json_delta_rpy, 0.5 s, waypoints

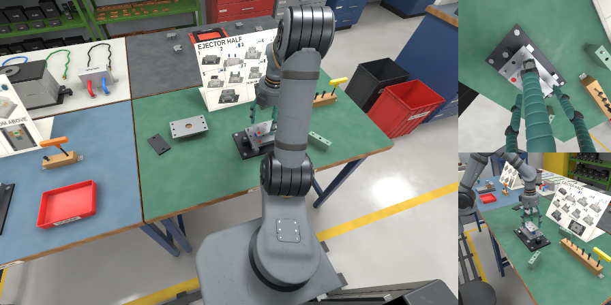R 530 -183 101, 1 0 -100, 100 0 1, 92. Base. Camera 9 146 748, 54 -18 -82, -31 -95 0

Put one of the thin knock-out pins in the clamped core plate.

{"arm": {"position": {"x": 0.7, "y": -0.3, "z": 22.0}, "rotation": {"roll": 0.0, "pitch": 0.0, "yaw": 0.1}}}
